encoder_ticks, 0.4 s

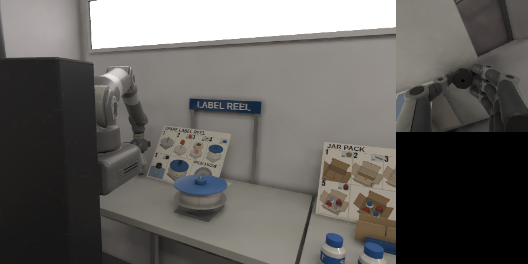R joints -20 72 -3 54 -13 63 -48, 744 227 29, 0 0 -100, 67 74 0, 43, tips 0 -33 176, 30 29 178, 0 34 178, -30 30 178. Torso joints 916. Base. Camera -520 -443 484, 95 25 -17, 26 -96 2
1821,2864,2010,2667,1898,2766,1501,43,0,-33,176,30,29,178,0,34,178,-30,30,178,916,0,0,2048

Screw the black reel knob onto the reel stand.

1838,2791,2024,2776,1895,2722,1457,27,0,-25,174,30,26,177,0,26,176,-30,27,177,916,0,0,2048
